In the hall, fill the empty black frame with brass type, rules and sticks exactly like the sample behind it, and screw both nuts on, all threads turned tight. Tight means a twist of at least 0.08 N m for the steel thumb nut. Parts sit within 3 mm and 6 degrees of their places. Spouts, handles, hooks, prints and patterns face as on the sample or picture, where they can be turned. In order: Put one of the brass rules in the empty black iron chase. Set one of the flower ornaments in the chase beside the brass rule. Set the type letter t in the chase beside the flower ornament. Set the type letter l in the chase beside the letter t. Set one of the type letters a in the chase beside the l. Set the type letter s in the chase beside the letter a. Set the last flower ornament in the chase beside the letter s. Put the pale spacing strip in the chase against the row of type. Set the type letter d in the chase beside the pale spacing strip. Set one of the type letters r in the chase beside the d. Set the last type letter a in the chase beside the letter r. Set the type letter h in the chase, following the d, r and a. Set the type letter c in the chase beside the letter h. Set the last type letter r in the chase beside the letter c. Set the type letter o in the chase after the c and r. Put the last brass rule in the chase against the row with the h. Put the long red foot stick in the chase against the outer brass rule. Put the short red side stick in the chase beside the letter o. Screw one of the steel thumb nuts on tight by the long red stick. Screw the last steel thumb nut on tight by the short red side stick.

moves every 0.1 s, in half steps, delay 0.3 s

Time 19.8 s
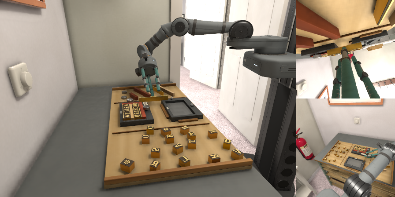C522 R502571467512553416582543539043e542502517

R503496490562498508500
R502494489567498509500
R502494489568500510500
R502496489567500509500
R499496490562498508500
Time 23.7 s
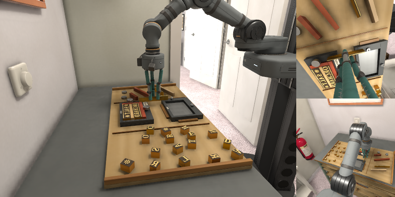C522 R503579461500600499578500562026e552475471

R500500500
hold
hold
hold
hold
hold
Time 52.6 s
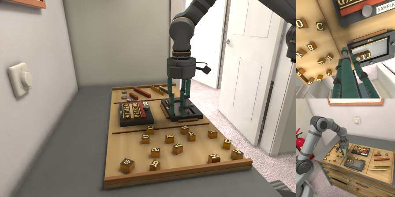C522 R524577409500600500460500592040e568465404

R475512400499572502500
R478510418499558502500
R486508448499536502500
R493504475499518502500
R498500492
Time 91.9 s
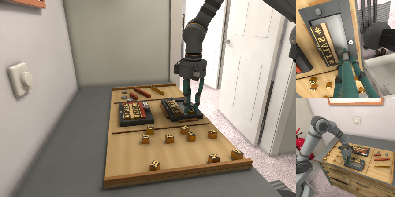C522 R540582430499600499580501561032e574462419

R498480499
R494474490
R489480475
R476488449500502500504
R461496420500504500500
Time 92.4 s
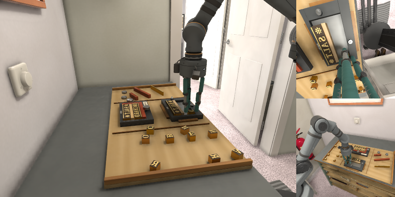C522 R539579430499600499580501561036e576460418

R449500396500504500500
R444500386500504500500
R443500383500504500500
R442500381500504500500
R442502381501506503500
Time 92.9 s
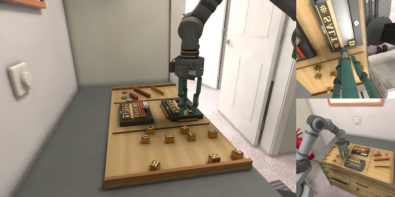C522 R530577410500600499581501559040e572463404

R442504381501506503500
R442506381499504502500
R441510382499504502500
R447512395499504502500
R457510419
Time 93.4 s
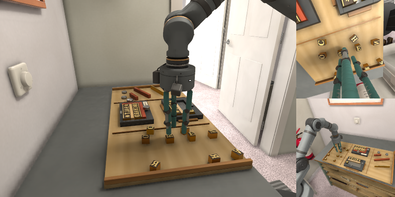C522 R515577378500600500584500555040e564476384

R463506437498502503500
R471504455
R482502471499502502500
R489500487
hold
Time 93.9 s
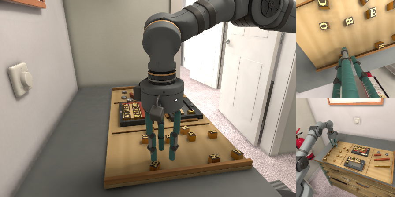C522 R504580354500600500585500552040e559497372

R497500501
hold
hold
hold
R501506498498500499500
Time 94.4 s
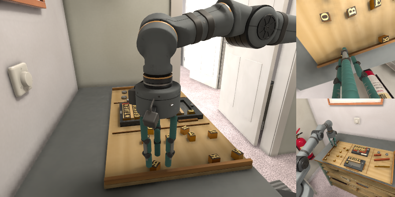C522 R502580351500600500586500552040e558503372

R504512498
R504514498
R501514498
R499510497
R498506499
hold
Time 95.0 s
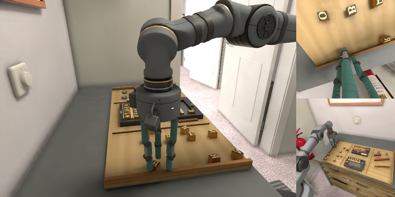C522 R503583351500600499586500552040e558503372

hold
R500500500499500502487
hold
hold
hold
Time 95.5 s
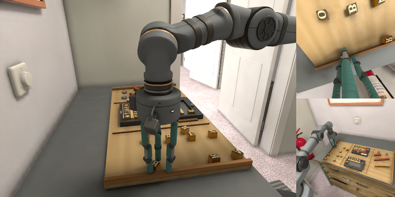C522 R503583351500600499586501552039e558502372

hold
hold
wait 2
R503494506500494500500
R508486518500486500500
R520472542500470500500
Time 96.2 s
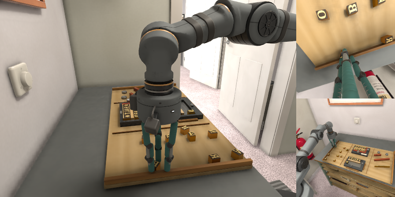C522 R503583351499600499586501552031e558501372

R531460562500456500500
R542454582501440498500
R554458603502426497500
R559470618502416497500
R559486622500412496500e529436573
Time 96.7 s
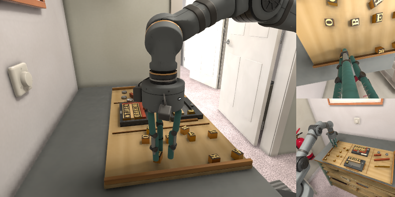C522 R507577361498600498569502573031e562480379

R557498621500412496500
R554502617501412498500
R553502616501412498500
R553502616501412498500
R549506614501412498500
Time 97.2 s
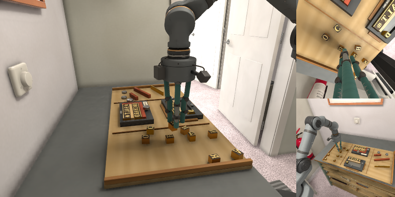C522 R522572392499600498496502600031e570462400

R547510613501412498500
R544510604501418498500
R538508589500428500500
R527506562500448500500
R515504534503470499500
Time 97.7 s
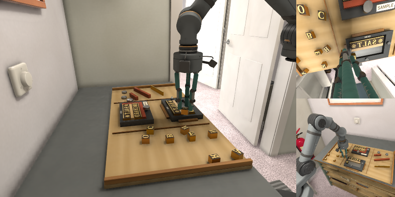C522 R535573424500600499425501566031e576457421

R506502513503486499500
R501500503
hold
hold
hold
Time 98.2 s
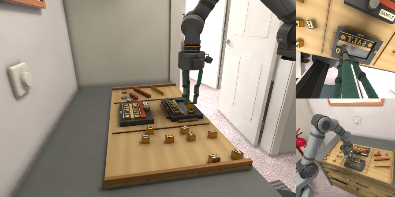C522 R539575435500600499407501536031e578457428

R497500501500502500500
R497502501
R497508501
R498516499
R500522500
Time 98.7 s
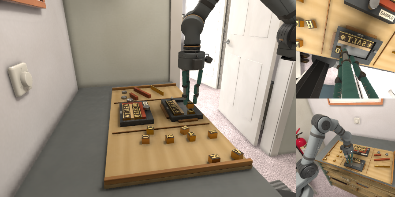C522 R539575436500600499407500537031e577457428

R500524500
R500520500
R501514498
R502508497
R501504494
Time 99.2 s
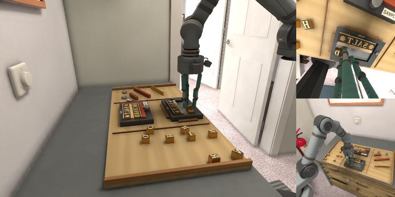C522 R539580436501600499407501537031e574460429

hold
hold
hold
R500500500500500500510
R500500500500500500505
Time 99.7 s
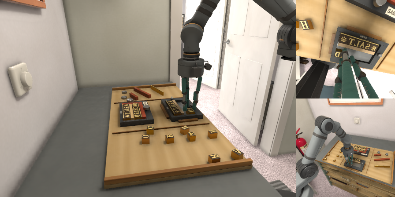C522 R539582435500600500407500537031e573461428

hold
hold
R500494500
R502482497
R504476481500502500500
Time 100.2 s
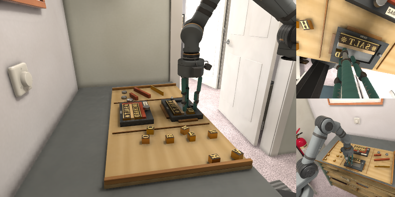C522 R539582435500600499407501537036e573461428

R509480457500504500500
R515488426500506500504
R523496397500506500500
R528500380500508500500
R529500375500510500500
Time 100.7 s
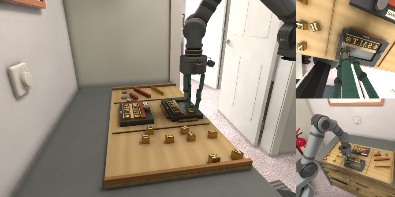C522 R541577426500600499408500540037e577457422

R528500373500510500500
R528502373500508500500
R528504373498508499500
R527508374498510499500
R526510383498510499500
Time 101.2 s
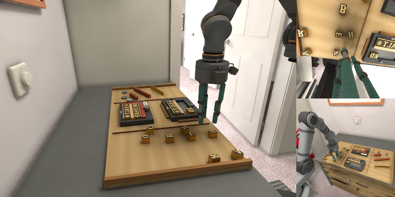C522 R549577392500600500412500547040e580454398

R524512396500508500500
R518510425
R509504457497502501500
R503502483
hold
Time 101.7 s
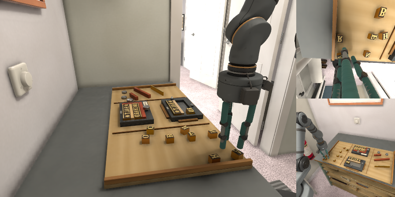C522 R556580363500600501416499554040e584456377

R501500498
R500500500500500500500
hold
hold
R500500500
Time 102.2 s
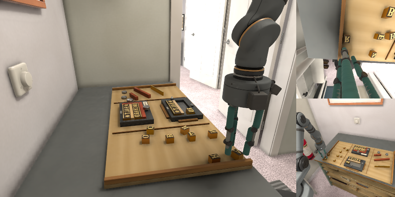C522 R556580361500600499416500554040e584456375

hold
R502504501
R503510502
R502516501
R501516498
R501510498
R500504500
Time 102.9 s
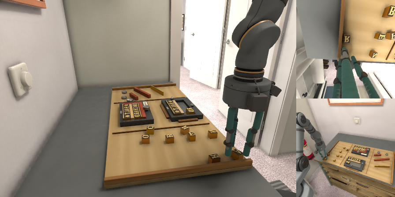C522 R557582361500600499416500554040e583457375

R500502500
hold
R500500500
R500500500500500500487
hold
hold
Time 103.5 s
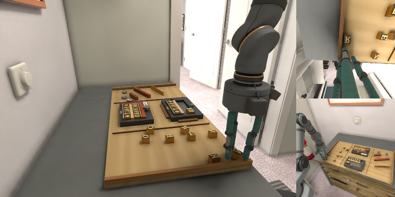C522 R557584361500600499416500554040e582458374

hold
hold
hold
hold
hold
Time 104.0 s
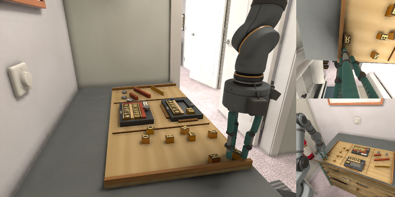C522 R557584361500600499416500554031e582458374

R498492508500506500500
R494482522500514500500
R488462553500534500500
R480448583501554498500
R473452609499572497500
R468468623500584500500
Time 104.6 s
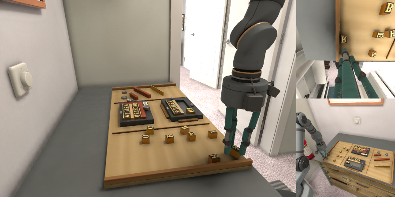C522 R555579367499600500424500565031e584455379

R468484630500588500500
R470496631501588498500
R473502630503588499500
R474504628503588499500
R475506627503588499500
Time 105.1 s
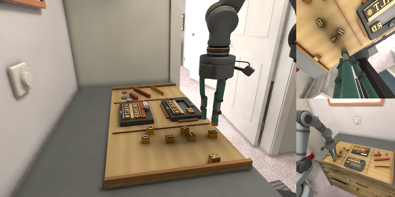C522 R547572399500600498490502599031e583452402

R476508625502586501500
R480510611502576501500
R484510590502564501500
R489508558504542500500
R493504528503520499500
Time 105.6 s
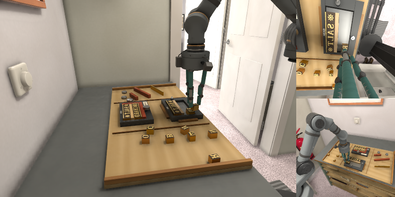C522 R540574432501600498564501576031e578457422

R495500509502506501500
hold
hold
R501500498500500500500
hold
